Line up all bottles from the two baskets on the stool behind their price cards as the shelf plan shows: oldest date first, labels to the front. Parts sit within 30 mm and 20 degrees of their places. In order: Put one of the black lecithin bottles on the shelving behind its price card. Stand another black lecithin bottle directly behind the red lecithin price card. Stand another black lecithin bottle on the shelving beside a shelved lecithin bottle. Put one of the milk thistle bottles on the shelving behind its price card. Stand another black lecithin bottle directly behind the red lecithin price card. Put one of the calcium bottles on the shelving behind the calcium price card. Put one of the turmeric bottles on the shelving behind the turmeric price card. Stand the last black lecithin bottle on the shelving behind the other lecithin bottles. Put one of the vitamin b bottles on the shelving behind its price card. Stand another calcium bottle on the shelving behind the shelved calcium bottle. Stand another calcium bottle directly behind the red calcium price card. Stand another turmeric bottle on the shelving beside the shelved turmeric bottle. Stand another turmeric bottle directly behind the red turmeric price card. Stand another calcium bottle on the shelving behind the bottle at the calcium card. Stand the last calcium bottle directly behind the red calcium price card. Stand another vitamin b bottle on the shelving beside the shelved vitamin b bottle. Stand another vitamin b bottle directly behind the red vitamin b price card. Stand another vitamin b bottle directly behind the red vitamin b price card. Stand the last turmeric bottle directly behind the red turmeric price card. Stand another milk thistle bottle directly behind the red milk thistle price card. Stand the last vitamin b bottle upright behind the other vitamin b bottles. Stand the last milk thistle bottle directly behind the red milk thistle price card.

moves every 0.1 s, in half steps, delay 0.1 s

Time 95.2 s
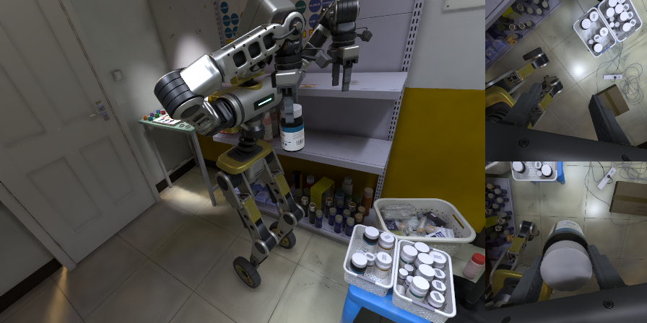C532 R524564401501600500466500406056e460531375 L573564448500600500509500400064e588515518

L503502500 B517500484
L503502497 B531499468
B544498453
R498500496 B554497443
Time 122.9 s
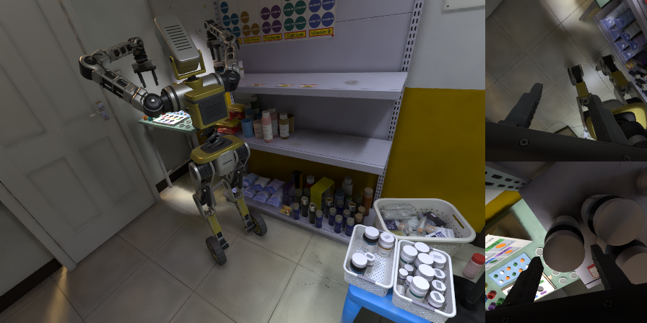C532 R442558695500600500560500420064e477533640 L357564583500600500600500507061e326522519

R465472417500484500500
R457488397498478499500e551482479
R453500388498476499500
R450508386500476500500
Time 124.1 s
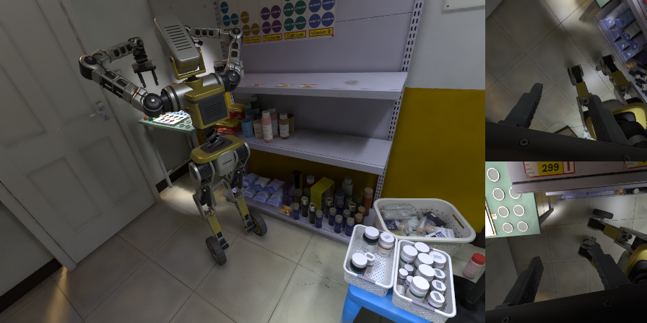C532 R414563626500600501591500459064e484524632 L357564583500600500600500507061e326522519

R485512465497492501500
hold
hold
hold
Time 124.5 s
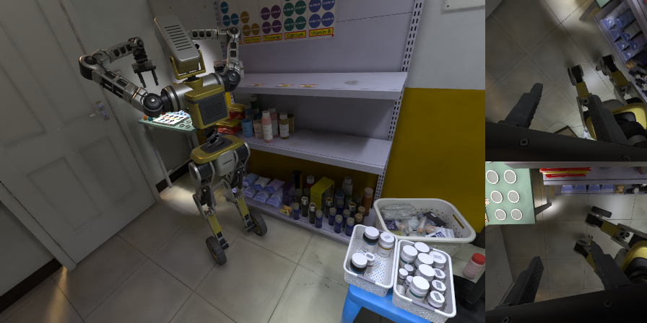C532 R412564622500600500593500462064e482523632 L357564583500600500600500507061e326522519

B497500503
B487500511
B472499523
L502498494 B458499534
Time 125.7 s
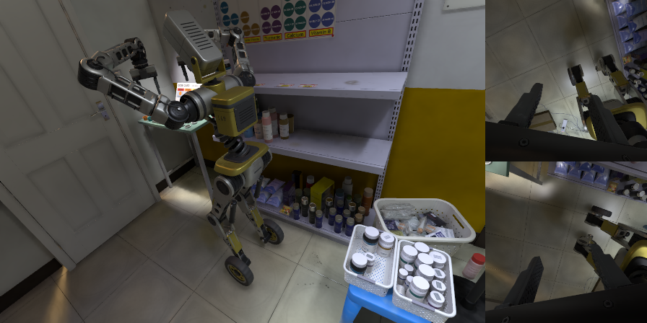C532 R422564576500600500600500490064e486523606 L381564523500600500594500535061e369522453

R500502503 B493500504
B497500494
B494500486
B489500478
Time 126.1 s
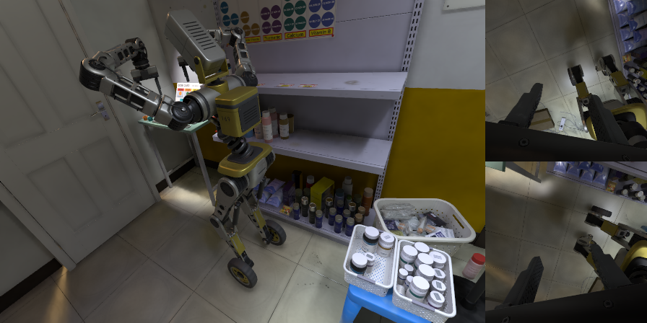C532 R424564575500600500599500489064e489523604 L383564523500600500594500534061e371522452

R504498499 L504498499 B484501471
B480501463
B476501456
B472501449
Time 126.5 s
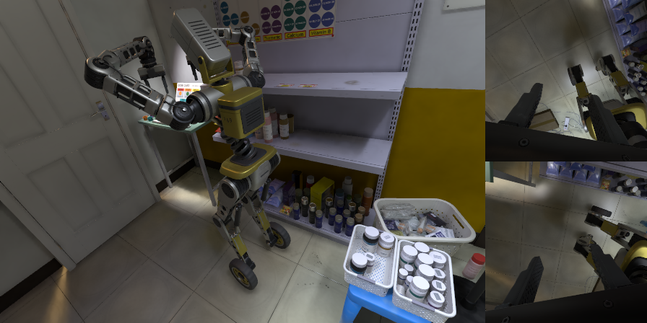C532 R439564574500600500598500479064e507523596 L392564526500600500597500524061e373522458

B469501443
B467502437
L502500501 B464502432
B462503428
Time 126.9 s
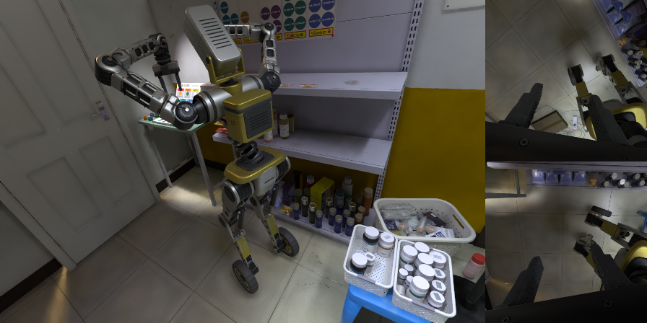C532 R465564569500600500592500461064e535523578 L410564531500600500600500506061e378522467

B460503424
R501500498500502500500 B458503420
B457503418
B456503417
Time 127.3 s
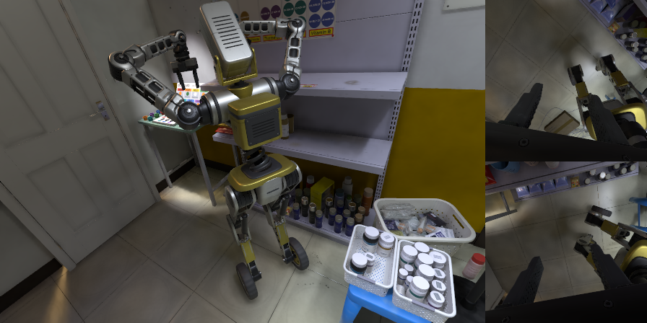C532 R495564556500600500580500440064e565523548 L432564532500600500598500482061e387522477

R500498500 B456504416
B456504415
B456504416
B457503418
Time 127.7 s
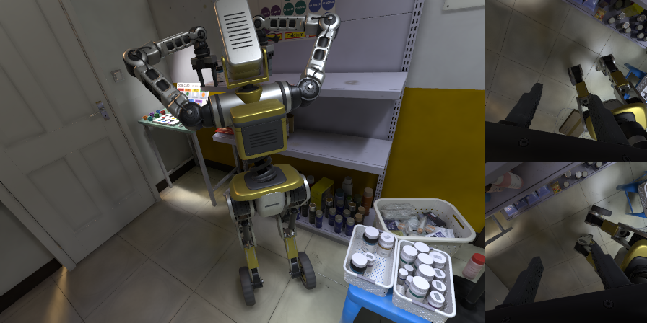C532 R522564534500600500562500422064e589523509 L456564526500600500591500458061e398522485

B458503421
B460502424
B462502427
B464502432
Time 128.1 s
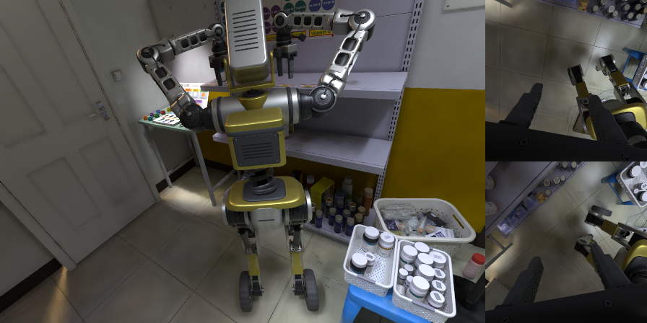C532 R542564509500600500543500410064e601523470 L476564517500600500579500438061e410522490

B466502437
B470502443
B473502449
R499502502 B477501455
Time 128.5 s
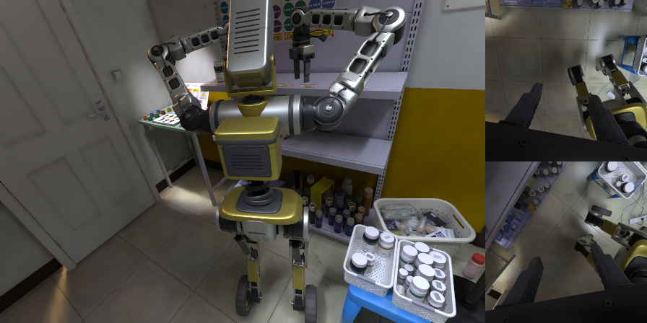C532 R553564487500600500526500404064e604523438 L489564506500600500567500426061e419522491

B481500462
L498500501 B485500470
B488500478
B492500486
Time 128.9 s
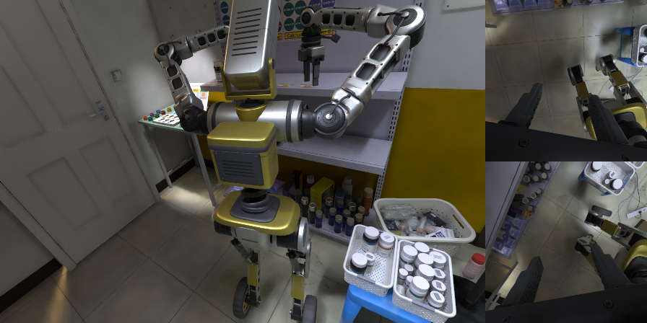C532 R557564475500600500517500401064e603523421 L495564500500600500559500420061e424522492

R498500501500498500500 L498500501
R499500503
hold
hold
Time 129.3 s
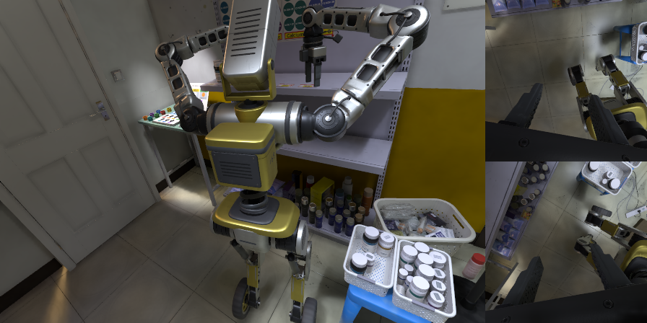C532 R557564474500600500517500401064e603523420 L495564500500600500559500419061e424522491

hold
hold
hold
R500504500 L500504500
R500516500e500516500 L500516500e500516500
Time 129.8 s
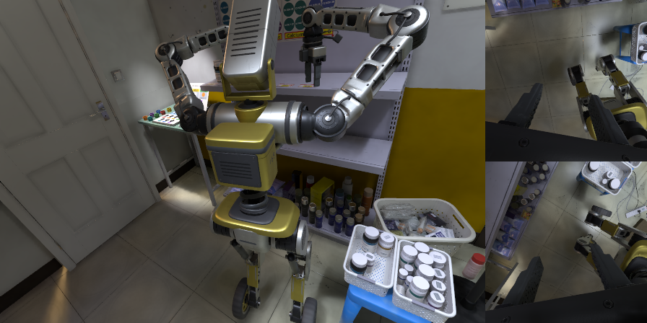C532 R557564474500600500517500401064e603523420 L495564499500600500559500419061e424522492

R500534500e500534500 L500534500e500534500
R500546500e500544500 L500546500e500544500
R500550500e503546501 L500550500e499546503
R500550500e503544501 L500550500e499544503
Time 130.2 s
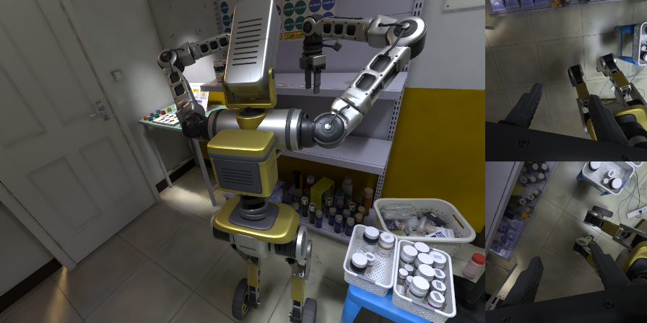C532 R557574474500600500517500401064e603532420 L495574499500600500559500419061e424531492

R500540500e500540500 L500540500e500540500
R500524500e496534500 L500524500e503534497
L500508500
hold
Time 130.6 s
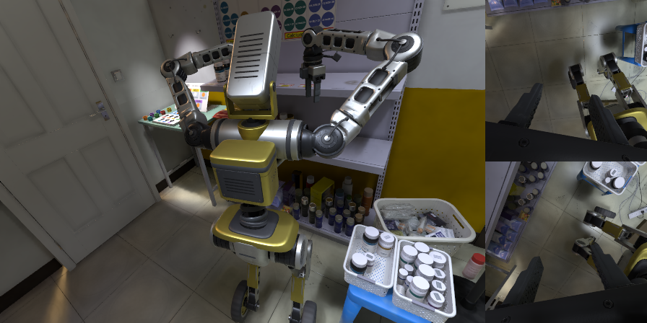C532 R557580474500600500517500401064e603538420 L495580499500600500559500419061e424537492

hold
hold
hold
R517534493500500500505
R533572486
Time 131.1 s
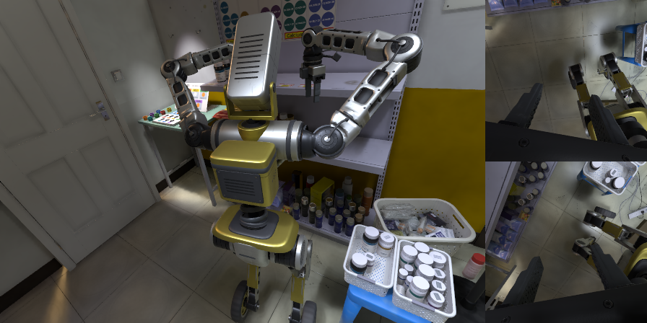C532 R558580474500600500517500401066e605540419 L495579499500600500559500419061e424537492

R547600482500498500500
R550610481e546554469
R553616477500498500500e543558464
R552616475500498500500e541562463
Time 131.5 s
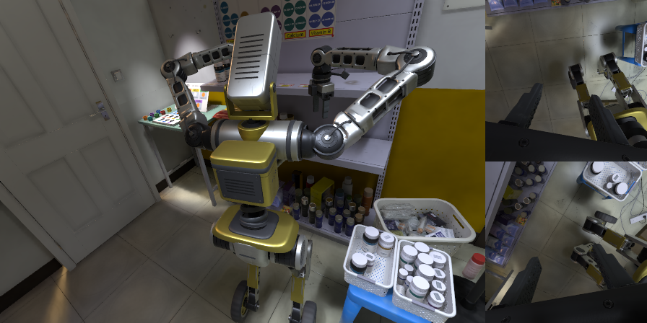C532 R568601470500600500518500402069e614551413 L495579499500600500559500419061e424537492

R552618475500498500500e537566464
R552618473500496500500e532564462
R552616469
R551616467
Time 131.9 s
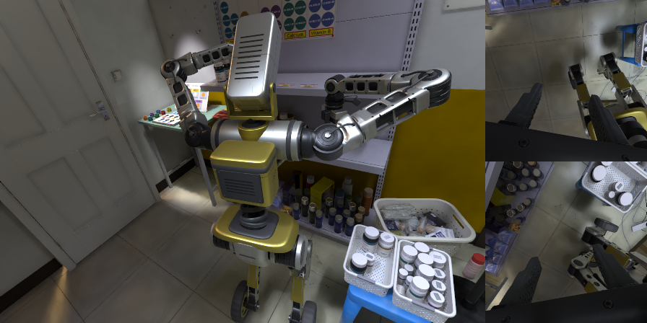C532 R579627465499600500520500402069e622565405 L495579499500600500559500419061e424537492

R549616468500498500500e517572458
R549616466e513576455
R547616462501498497500e507568456
R546614461501498497500e503558457
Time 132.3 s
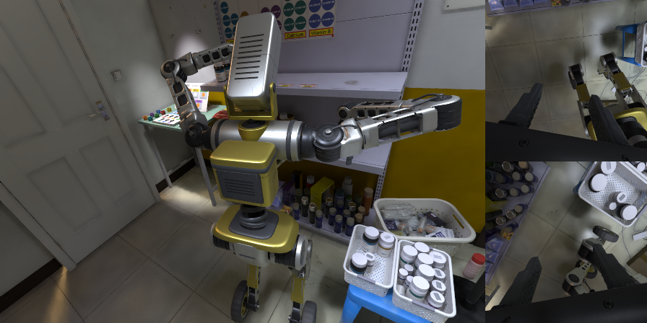C532 R590652458499600500521500402069e625581396 L495579499500600500559500419061e424537492

R545614459e499546463
R545614457500498500500e495536469
R544614455e495532478
R543614453500498500500e496530486
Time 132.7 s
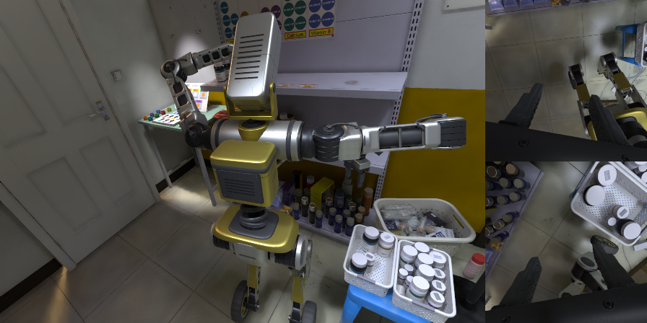C532 R600677449500600500523500403069e624590389 L495579499500600500559500419061e425538491

R541614450e497530493
R541614450502498499500e497534503
R540612450
R538610451500498500500
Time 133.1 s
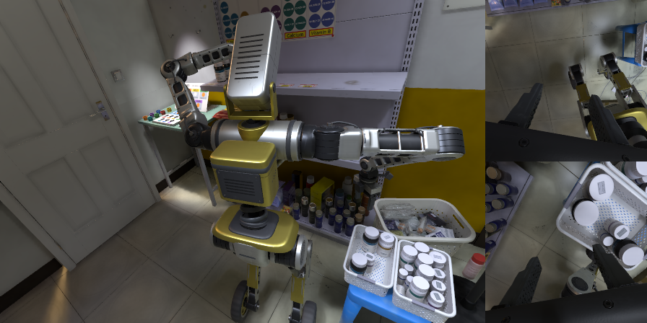C532 R609702438500600500524500403069e624597390 L495579499500600500559500419061e424537492

R535598455500498500500
R528578464e494538516
R517544478
hold
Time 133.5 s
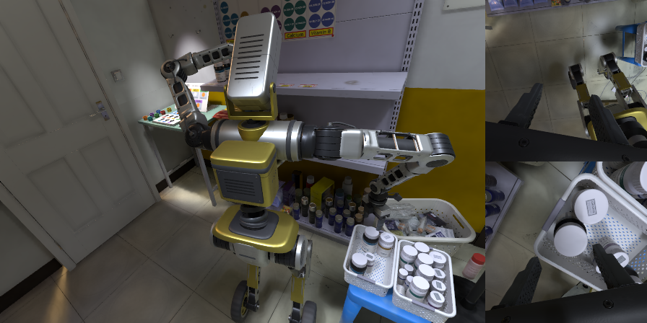C532 R615721429499600500525500403069e623604394 L495579499500600500559500419061e424537491

R501500502
hold
hold
hold
R500524500499498498500
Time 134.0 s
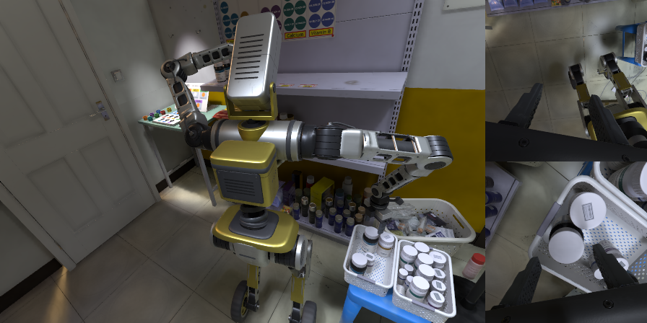C532 R616722429500600500525500403069e623604394 L495579499500600500559500419061e425537492

R498548501
R497558499
R500554500
R500544500
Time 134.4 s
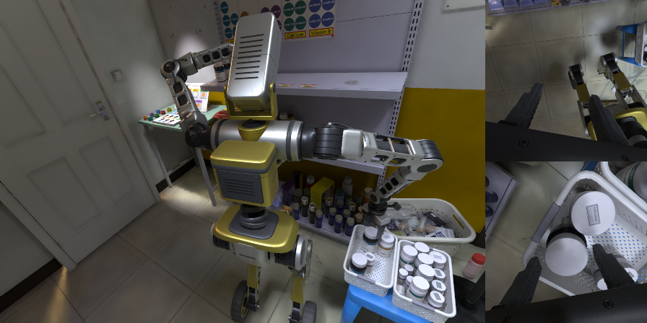C532 R616733429500600500526500403069e620612401 L495579499500600500559500419061e425537492

R500534500
R500518500
hold
hold
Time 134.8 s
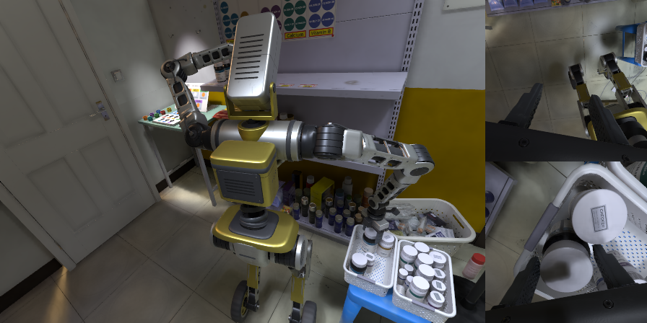C532 R615737429500600500526500403069e619615403 L495579499500600500559500419061e425537492

hold
R502500499500500500460
R502500499500500500460
R500500500500500500460
R500500500500500500490
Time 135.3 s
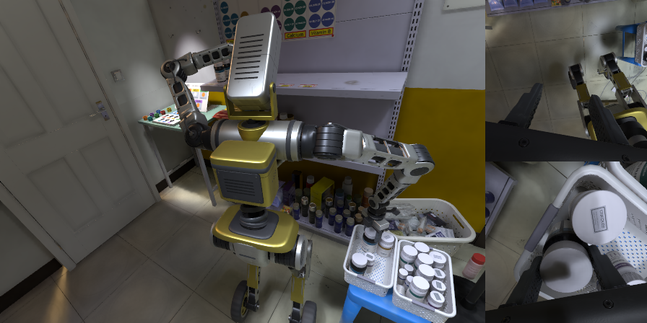C532 R616737429500600500526500403058e619615403 L495579499500600500559500419061e425537492

R500486500500500500490
R500460500500502500490
R500428500500502500490
R500400500500500500490e519430448
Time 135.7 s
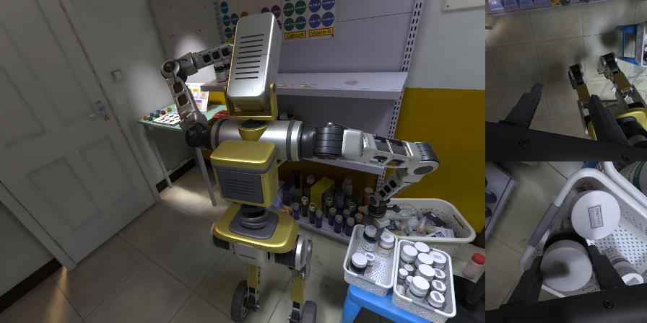C532 R616729429500600500525500403057e621609398 L495579499500600500559500419061e425537492

R500382500500500500490
R498376501
R495374504
R488376514
